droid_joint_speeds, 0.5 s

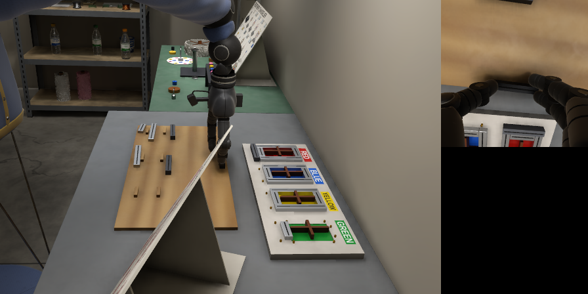R joints 112 15 -113 99 -68 18 70, 750 45 41, 0 2 -100, -24 97 2, 51, tips 0 -37 176, 15 31 176, -15 43 178. Torso joints 535. Base. Camera 855 -1009 561, -9 90 -43, 99 12 4

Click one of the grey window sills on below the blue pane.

[0.05, 0.03, 0.00, -0.10, -0.05, 0.08, -0.14, 0.76, 0.000, 0.000, 0.000, 0.000, 0.000, 0.000, 0.000, 0.000, 0.000, 0.000, 0.000, 0.000, 0.000]
